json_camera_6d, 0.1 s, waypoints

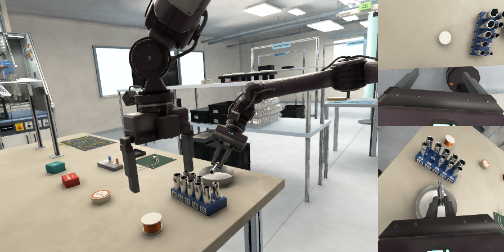R 94 123 767, -47 85 -26, -88 -40 27, 15. L -48 91 438, 8 98 19, 78 -18 60, 110. Camera 1133, -8 -98 -19
{"right": {"position": [0.094, 0.123, 0.767], "rotation": [-0.123, -0.355, -0.927, -0.876, -0.399, 0.269], "gripper": 0.015}, "left": {"position": [-0.048, 0.091, 0.438], "rotation": [-0.624, -0.097, 0.776, 0.777, -0.182, 0.602], "gripper": 0.110}}

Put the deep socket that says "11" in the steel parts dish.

{"right": {"position": [0.105, 0.142, 0.785], "rotation": [-0.507, -0.467, -0.724, -0.738, -0.199, 0.645], "gripper": 0.000}, "left": {"position": [-0.048, 0.091, 0.438], "rotation": [-0.624, -0.098, 0.775, 0.777, -0.181, 0.603], "gripper": 0.110}}
